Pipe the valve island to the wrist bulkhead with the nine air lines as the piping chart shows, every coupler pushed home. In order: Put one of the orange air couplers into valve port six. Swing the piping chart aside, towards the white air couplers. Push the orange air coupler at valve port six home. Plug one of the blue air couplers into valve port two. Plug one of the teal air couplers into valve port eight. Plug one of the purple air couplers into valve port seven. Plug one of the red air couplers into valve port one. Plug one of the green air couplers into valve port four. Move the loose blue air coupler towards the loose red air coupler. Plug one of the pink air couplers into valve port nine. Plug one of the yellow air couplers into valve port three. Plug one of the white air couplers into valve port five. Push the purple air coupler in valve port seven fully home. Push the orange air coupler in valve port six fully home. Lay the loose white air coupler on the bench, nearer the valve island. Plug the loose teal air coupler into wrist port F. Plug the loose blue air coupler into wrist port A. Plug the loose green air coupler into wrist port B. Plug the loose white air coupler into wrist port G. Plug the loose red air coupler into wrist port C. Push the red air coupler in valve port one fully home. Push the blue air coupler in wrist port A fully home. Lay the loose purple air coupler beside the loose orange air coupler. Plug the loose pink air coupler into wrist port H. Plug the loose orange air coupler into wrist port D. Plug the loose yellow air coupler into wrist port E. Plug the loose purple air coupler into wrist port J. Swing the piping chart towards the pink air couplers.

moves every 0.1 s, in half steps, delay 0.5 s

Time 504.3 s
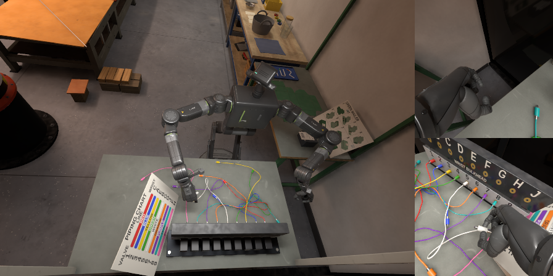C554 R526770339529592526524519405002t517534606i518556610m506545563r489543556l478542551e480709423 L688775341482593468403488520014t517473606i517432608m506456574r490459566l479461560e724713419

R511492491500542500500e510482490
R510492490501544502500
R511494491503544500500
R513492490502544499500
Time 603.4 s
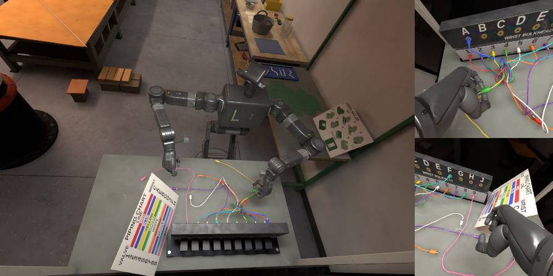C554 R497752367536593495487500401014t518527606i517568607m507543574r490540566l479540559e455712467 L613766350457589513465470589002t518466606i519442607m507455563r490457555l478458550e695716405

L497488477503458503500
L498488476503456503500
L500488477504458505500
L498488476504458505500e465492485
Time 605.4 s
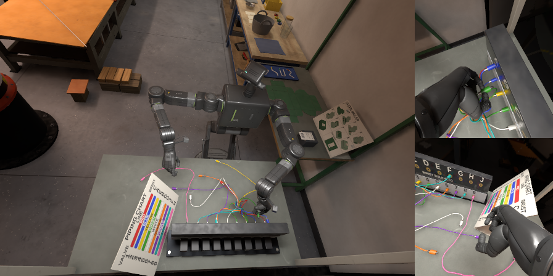C554 R497752367536593496487500401014t518527606i517568607m507543574r490540566l479540559e455711467 L611765315462585462411456490002t519466605i519443607m507455563r490457555l478458550e657715391

L503498500t500493497
hold
hold
L500498497501500502500
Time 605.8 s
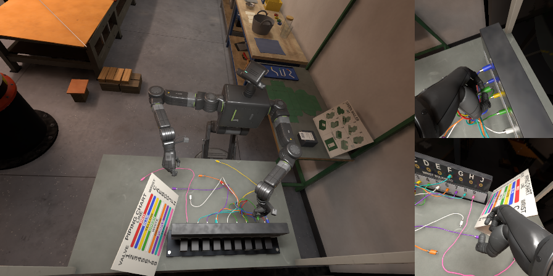C554 R497752367536593495487500401014t518527606i517568607m507543574r490540566l479540559e455711467 L611767313463585462410457490002t518465605i518443608m507455563r490457555l478458550e654716390

L499498493503500500500
L497496490503502500500t501492496i502509495m500500501
L498496488503502500500t501490495i502510494
L500498487t501488494i502512493
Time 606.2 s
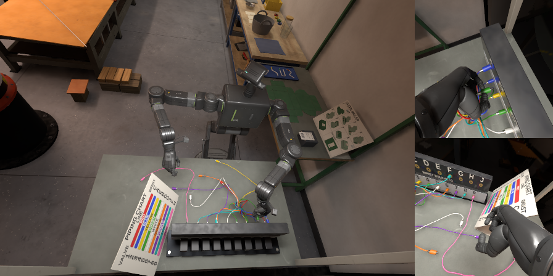C554 R497752367536593496487500401014t518527606i517568607m507543574r490540566l479540559e455711467 L611767312463584461411456490002t517466606i518443608m507455562r490457555l478458550e654716390

L503498488t502487493i503513492
L503498488t502485492i503515491
L504496489t502484491i503516490
L503494488
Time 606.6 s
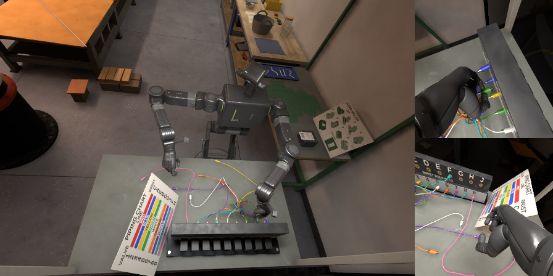C554 R497752367536593495487500401014t518527606i517568607m507543574r490540566l479540559e455711467 L611766311462585463411456490002t517466606i518443608m507455562r490457555l478458550e652716390

L502492486i503516490
L500494484
L499494486
L502494486
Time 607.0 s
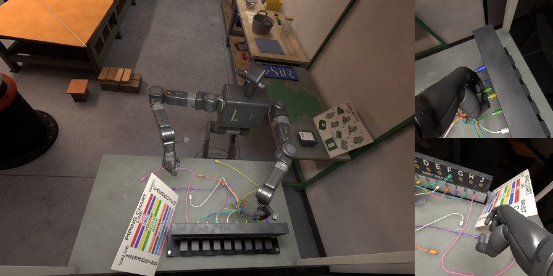C554 R497752367536593495487500401014t518527606i517568607m507543574r490540566l479540559e455711467 L611767308462585464411456490001t518465606i519443608m507455563r490457555l478458550e648715390

L504492486
L504496486
L506498488
L504500486
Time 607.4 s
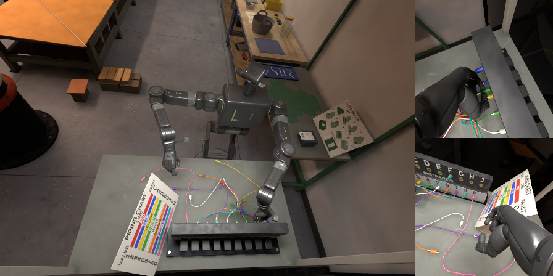C554 R498752368536593495488500401014t518527606i517568607m507543574r490540566l479540559e455711467 L611766307462585464411456489001t516465605i518443608m507455563r490457555l478458550e644715390

L502500486
hold
L502498486
hold
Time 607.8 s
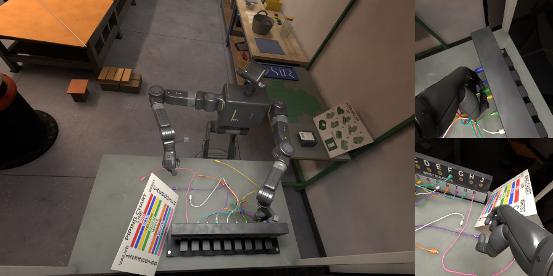C554 R497752368536593495487500401014t518527606i517568607m507543574r490540566l479540559e455711467 L611766307463585464411456489001t515465605i518442608m507455563r490457555l478458550e643715390

hold
L502498496
L501500504
L501500504500502500500
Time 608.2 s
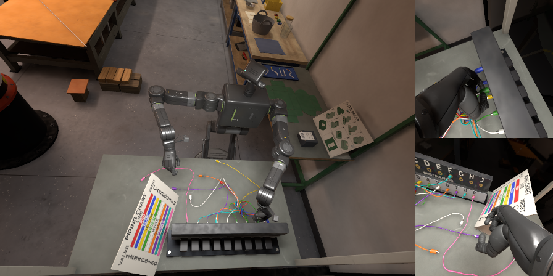C554 R497751368536593495487500401014t518527606i517568607m507543574r490540566l479540559e455711467 L611766307463585463411456489001t515465605i518442608m507455563r490457555l478458550e642715390

L501498502501498502500
L502496496500492500500
L502496493500486500500
L501496492500484500500
L502496490498486501500
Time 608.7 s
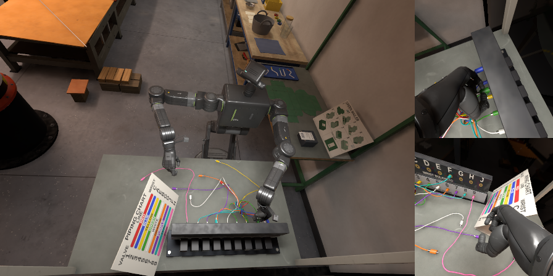C554 R497752367536593495487500401014t518527606i517568607m507543574r490540566l479540559e455711467 L611766307463585463411456489001t516465605i518443608m507455563r490457555l478458550e645715390

L502496490498490501500
L502496490500492500500
hold
L504498492
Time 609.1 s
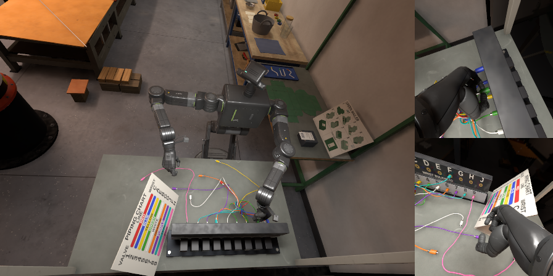C554 R497752367536593495487500401014t518527606i517568607m507543574r490540566l479540559e455711467 L611766307464585462411456485001t515465605i518443608m507455563r490457555l478458550e643715390

L505498491
hold
L508498491
hold
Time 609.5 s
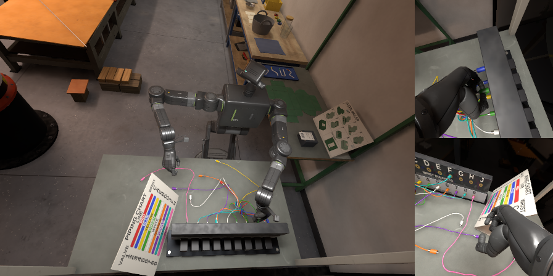C554 R497752368536593495487500401014t518527606i517568607m507543574r490540566l479540559e455711467 L611766306467585459413456478001t514464605i518442608m507455563r490457555l478458550e638714391

hold
hold
hold
L505498491
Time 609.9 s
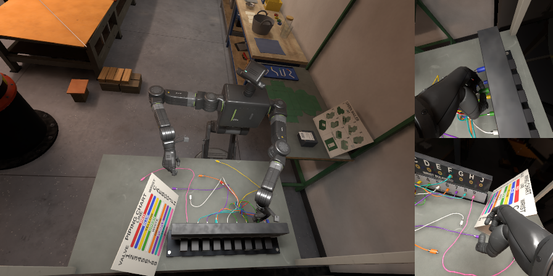C554 R497752368536593495487500401014t518527606i517568607m507543574r490540566l479540559e455711467 L611766306468585459413456477001t514464605i518442608m507455563r490457555l478458550e636714391

L504498492
hold
hold
hold
hold
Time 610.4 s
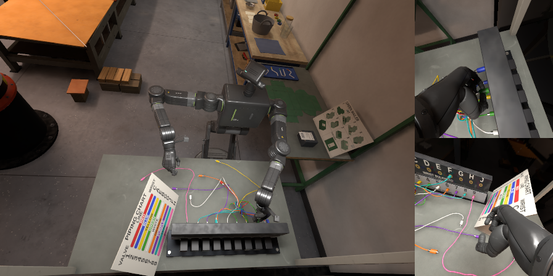C554 R497752368536593495487500401014t518527606i517568607m507543574r490540566l479540559e455711467 L611766306468585459413456477001t514464605i518442608m507455563r490457555l478458550e637714391

L507498489
L508498488
hold
L507498487
L507498487
L507496487
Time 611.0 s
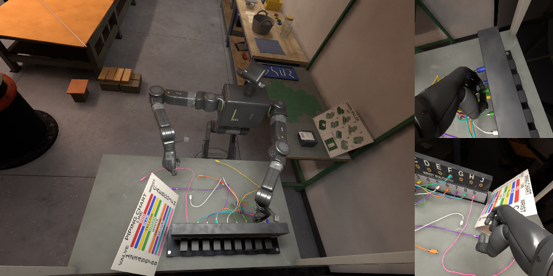C554 R497752368536593495487500401014t518527606i517568607m507543574r490540566l479540559e455711467 L611766306468585459413456477001t514464605i518442608m507455563r490457555l478458550e636714391

hold
hold
hold
L506498498497502500500
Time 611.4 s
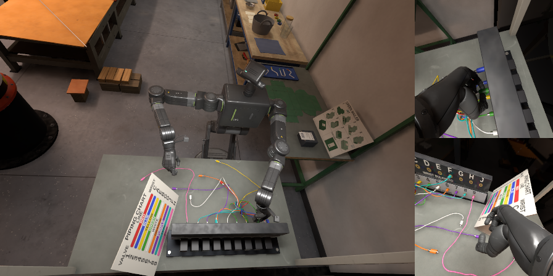C554 R497752368536593495487500401014t518527606i517568607m507543574r490540566l479540559e455711467 L611766306468585459413456477001t513464605i518442608m507455563r490457555l478458550e635714391

L505498503497506500500
L505500506500510500500
L504500505500512500500e529494497
L504498505
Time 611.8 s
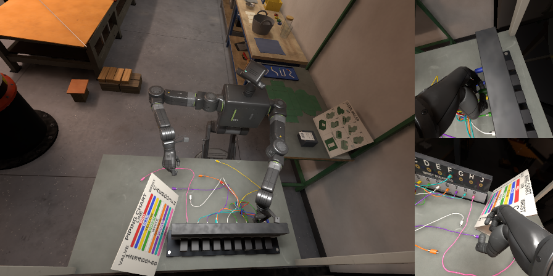C554 R497752368536593495487500401014t518527606i517568607m507543574r490540566l479540559e455711467 L611766305468585459413456477001t513464605i518442608m507455563r490457555l478458550e633714391

hold
L504498502501502502500
hold
hold
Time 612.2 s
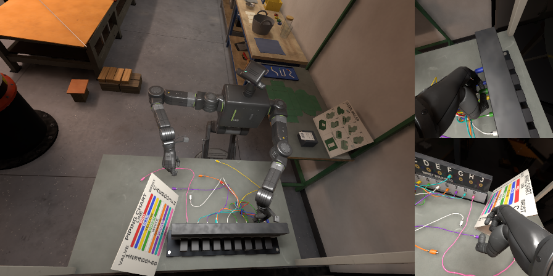C554 R497752367536593495487500401014t518527606i517568607m507543574r490540566l479540559e455711467 L611766305466585460412456480001t515465606i518443608m507455563r490457555l478458550e640715390

L504498505500508500500
L502498506500512500500
L502498506t502483490
hold
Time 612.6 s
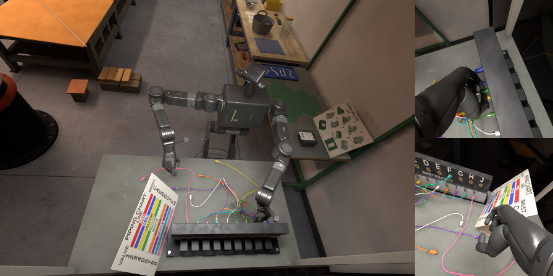C554 R497752367536593496487500401014t518527606i517568607m507543574r490540566l479540559e455712467 L611766306465585461412456483001t516465606i518443608m507455563r490457555l478458550e642714390

hold
hold
hold
Lt501491496i502509496
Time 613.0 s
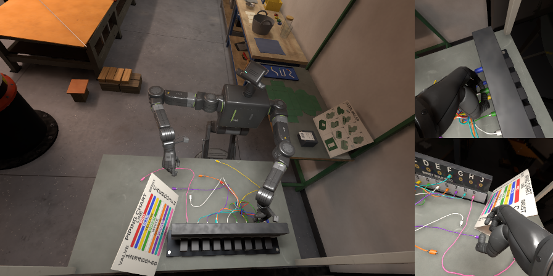C554 R497752367536593496487500401014t518527606i517568607m507543574r490540566l479540559e455712467 L611766306464585462411457486001t517465606i518443608m507455563r490457555l478458550e643714390

Lt501500500i500501500
L504498502t500501500i500499500
Lt500501500i500499499
Lt500502499i500498499
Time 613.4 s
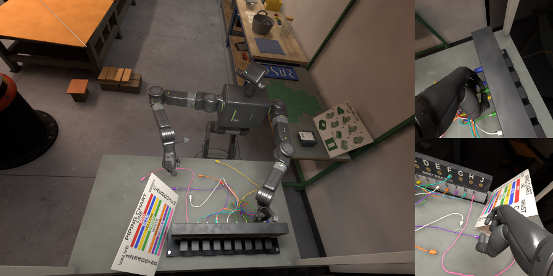C554 R497752367536593496487500401014t518527606i517568607m507543574r490540566l479540559e455712467 L611766306464585462411457487001t517465606i518443608m507455563r490457555l478458550e644714390

L504496502t500503500i500497499
L507492505t499508500i499490499m500501504r500502504l500502503
L510484510500502500500t500507501i499489498m500501506r500501503l500501503
L516470523499506498500t500503500i499490499m500500506r500502506l501502505
